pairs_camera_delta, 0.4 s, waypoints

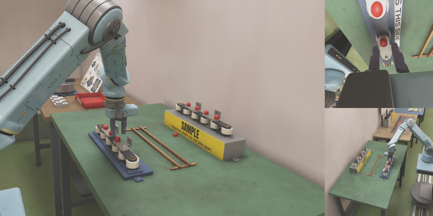R -161 79 994, -5 96 28, 88 -9 48, 26. Base. Camera 454, 5 -96 -28

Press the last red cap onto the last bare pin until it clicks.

position x=+0 y=-11 z=-4 | base forward=+0 left=+0 turn_left=+0.0
